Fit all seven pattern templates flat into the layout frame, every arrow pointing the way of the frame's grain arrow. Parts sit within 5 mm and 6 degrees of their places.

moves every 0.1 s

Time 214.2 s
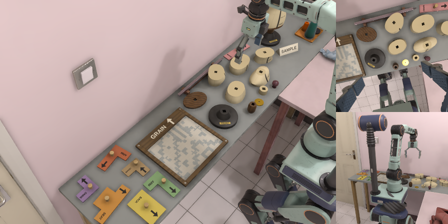C551 R584743523501600500565500576138e640663456

R500500500500500500460
R501500506500501500460
R502500516501501501460
R504500528502502502460
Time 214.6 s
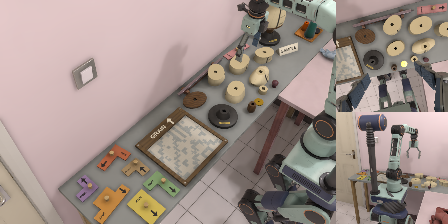C551 R585743528500600501566500575107e639664457

R506500538502503503460
R507500546502504503460
R508500551503505503460
R508500552504505504472
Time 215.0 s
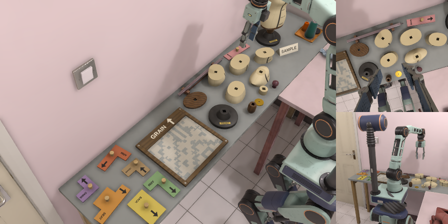C551 R588743545496600503570500572056e635667467

R508500553504504504500
R508500553504504503500
R507501552504505503500
R508504552504505503500
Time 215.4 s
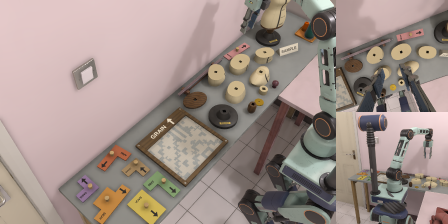C551 R591743571491599509575500566042e632673481

R508508552505505503500
R507515551505504503500
R507521548504504503500
R506529544504504503500
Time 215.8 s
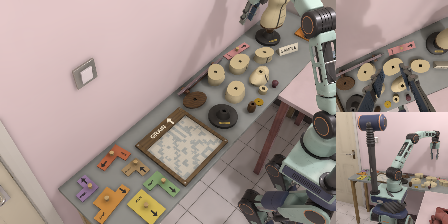C551 R595750592488598515579500561042e630683496

R505535538504504503500
R504540532503503502500
R504545527503502501500
R502549521502502501500
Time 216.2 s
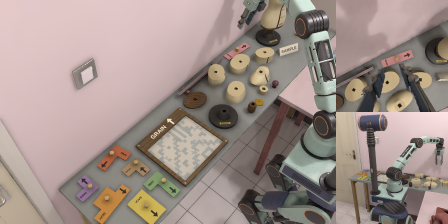C551 R597766605487597519581500558042e630693506

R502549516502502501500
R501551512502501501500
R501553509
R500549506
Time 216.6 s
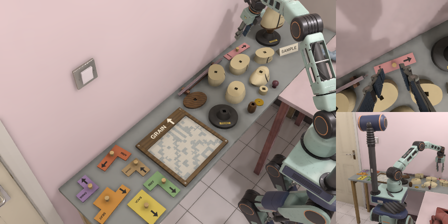C551 R598792611486597520582500557042e629701512

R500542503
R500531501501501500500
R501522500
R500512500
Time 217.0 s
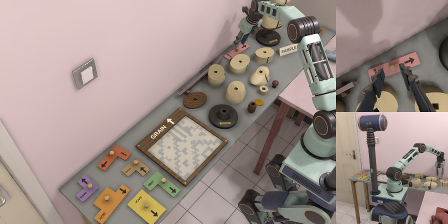C551 R598804611486597521583500556042e628706515

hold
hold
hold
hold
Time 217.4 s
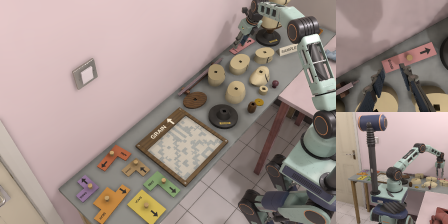C551 R598804611486597521583500556042e628707515

R506500506502504502500
R513500512504509503500
R518500517505512503500
R518501518506513503500
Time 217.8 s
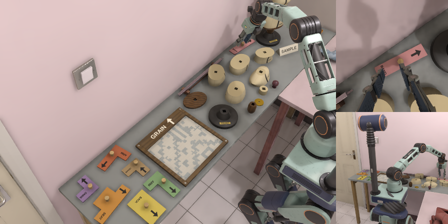C551 R604805617486595529590500545042e630706516

R516502516505512503500
R511502510504508502500
R505502505
R501500502501501500500
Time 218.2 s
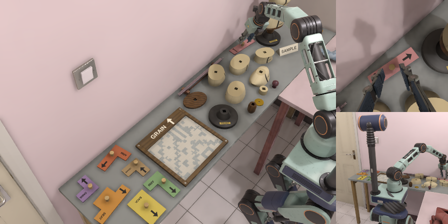C551 R608805620486593535593500536042e631706516

hold
hold
R498511502
R497521505500500500492
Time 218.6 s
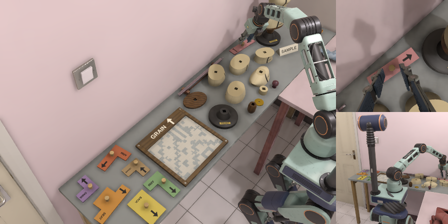C551 R607808621487593535594500535042e630707516

R496521506
R498512504500500500485
R499505502
R500503501500500500473
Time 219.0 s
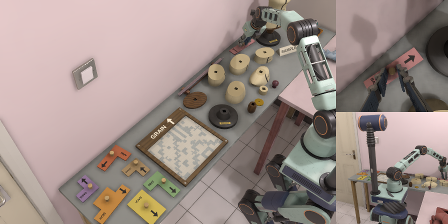C551 R606813623487593535594500535025e630712519

hold
R500501500
hold
hold
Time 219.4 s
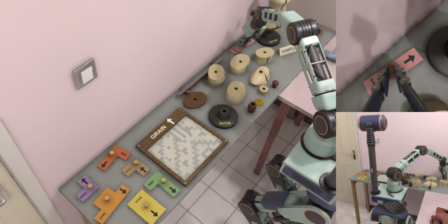C551 R606813623487593535594500535016e630712519

R500491500
R500479500
R499466496500499500500
R498460490500496500500
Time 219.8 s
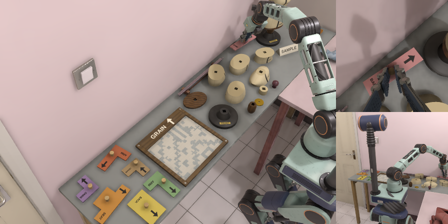C551 R606803622486593535593500537015e630708517

R495463477500491499500
R492469465500486499500
R490480455500482500500
R490489451499480500500
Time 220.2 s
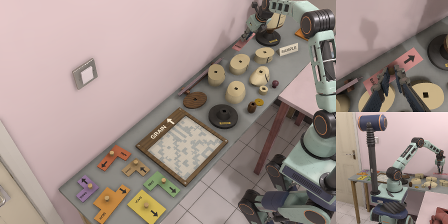C551 R603792606479592532583499556015e634692506

R489496450499479500500
R488499450499479500500
R488501449499479500500
R489501449499479500500
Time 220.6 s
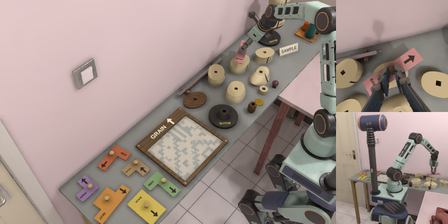C551 R598791586471593525564499577015e641681496

R489500450499479500500
R488500450499480500500
R488501450499480500500
R489501449499479500500
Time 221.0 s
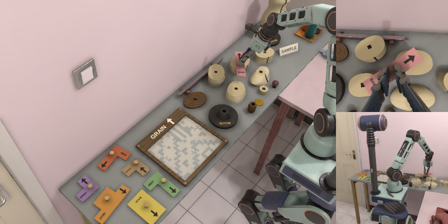C551 R593791565465593515538499592015e646675488

R489500449499479500500
R488500450499479499500
R488501450499479499500
R488501449499479500500
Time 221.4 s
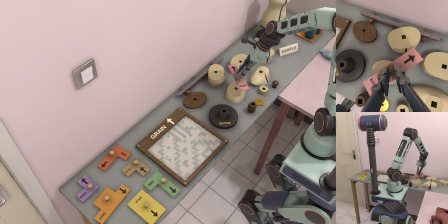C551 R587791540463593502504499600015e648671481

R488501450499480500500
R488502450499479500500
R488502450499479500500
R488503451499480500500
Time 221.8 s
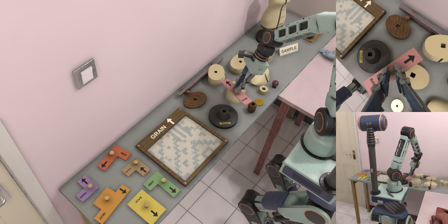C551 R581792518464593490473500596015e648668474

R489504455499482500500
R492505464499485500500
R494506475499490500500
R496506484500494500500
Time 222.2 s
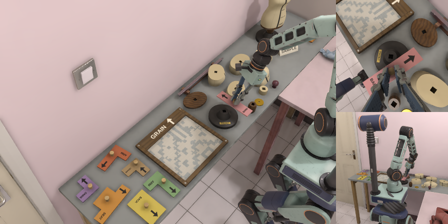C551 R578794504467593483455501589015e646667472

R498504493500497500500
hold
hold
hold
R500500500
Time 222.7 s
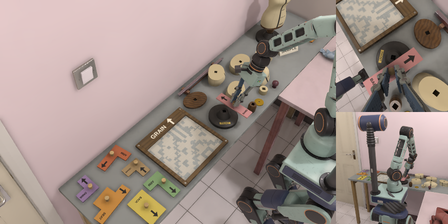C551 R577795503467593482453501588015e646667472

B500502500
B501505500
B501509500
B501512500
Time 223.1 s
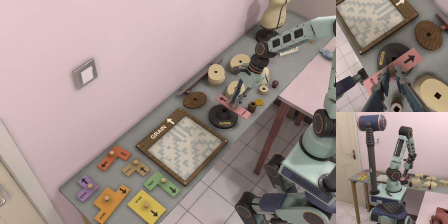C551 R576795501467593482453501588015e644667471

B501515500
B502519500
B503522500
B503525500
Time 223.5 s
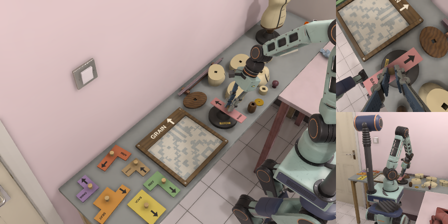C551 R570795496467593482453501588015e639667466

B503527500
B503529500
B504532500
B504534500
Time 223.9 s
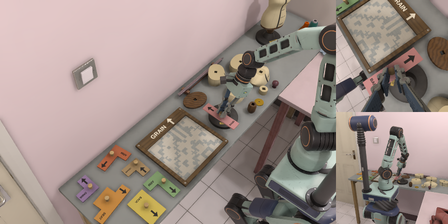C551 R560795486467593482453501588015e629667457

B504536500
B504537500
B504538500
B504538501
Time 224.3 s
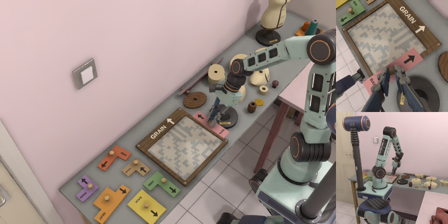C551 R549795476467593482453501588015e618667446

B504539501
B504539500
B504538500
B504537500
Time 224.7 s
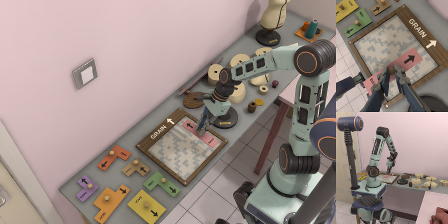C551 R535795463467593482453500588015e605667434

B504537500
B504536500
B504535500
B504532500
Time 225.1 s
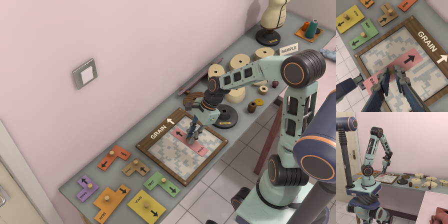C551 R525795453467593482453500588015e594667423

B504530500
B503528500
B502526500
B502523500
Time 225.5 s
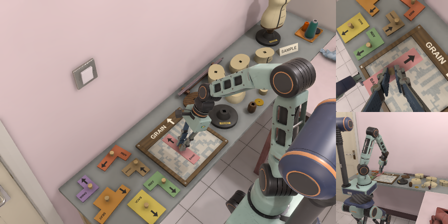C551 R515795444467593482453500588015e585667414

B502519500
B502516500
B502513500
B501509500
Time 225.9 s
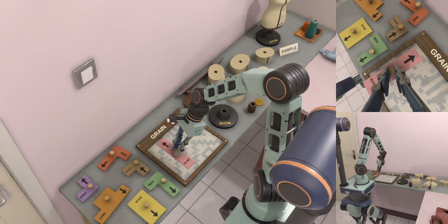C551 R510795439467593482453500588015e579667409

B501506500
hold
hold
hold
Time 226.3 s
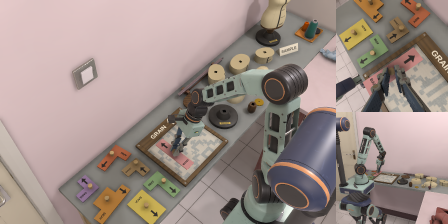C551 R510795438467593482453501588015e578667408

hold
hold
R500492499496501504500
R499487497492501508500
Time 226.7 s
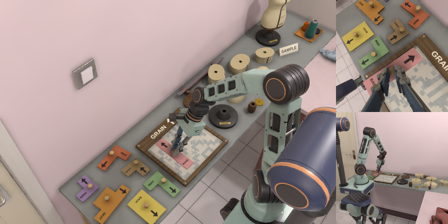C551 R510792438464591479454502589015e579667408

R498501494488501513500
R496520491485502517500
R497530494484503518500
R500531498486503516500
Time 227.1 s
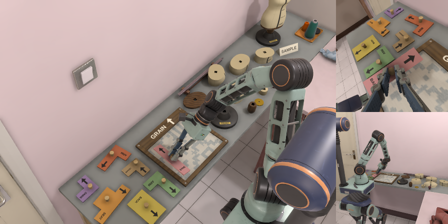C551 R508801435443573463455510589015e589676426

R501526500490502512500
R501517501494501507500
R500508500497501503500
hold
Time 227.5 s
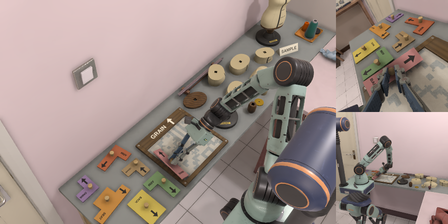C551 R509807436435564458456513589015e598690441

hold
R500500499
R500500499501499499500
R500500500504499495500
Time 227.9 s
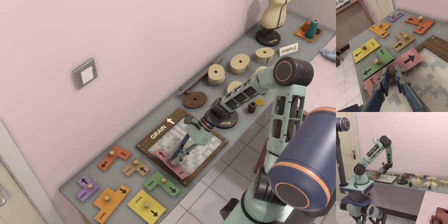C551 R509807435437565459455513589015e597689441

R500500500508499490500
R499500500512498487500
R499500500513498486500
R499500500513498486500
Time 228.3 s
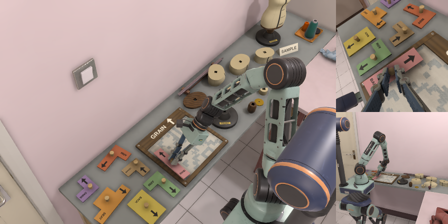C551 R508807435452582470455506589015e586679430

R499500499512498486500
R499499500511498488500
R499500500509498491500
R500500500505499495500
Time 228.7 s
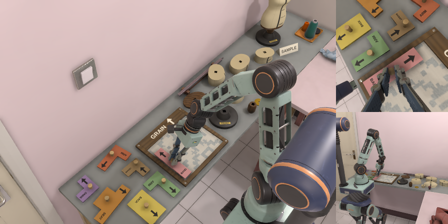C551 R508807435466592481453501588015e574672418

hold
hold
hold
hold
R500502500
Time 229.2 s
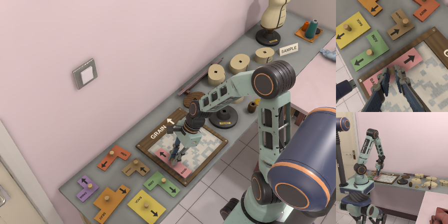C551 R508807435467593482453500588015e573671416

R500505501
R500506501
R500505500
R500504498
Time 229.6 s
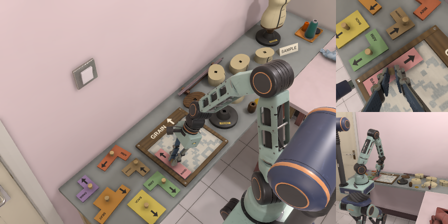C551 R508809436467593482453500588015e573672419

R500504496
hold
R501502498
hold
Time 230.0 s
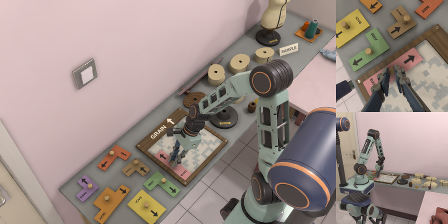C551 R508811435467593482453500588015e572673419

R500501499
hold
hold
R500501499500500500516
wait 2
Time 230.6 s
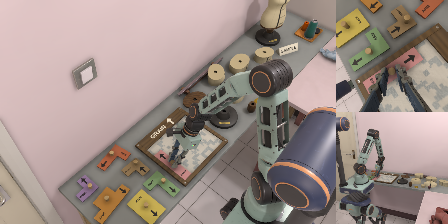C551 R508811434467593482453501588028e572673419

hold
hold
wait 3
R500490500
R499481498500500499500
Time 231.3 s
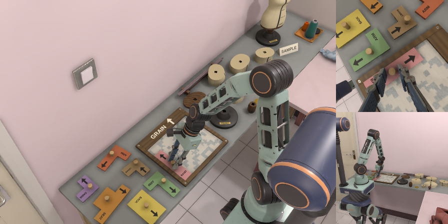C551 R508809434467593482453501588032e573672418

R492478487502498496500
R484481474503497493511
R478488462505496491500
R475496456507496489500
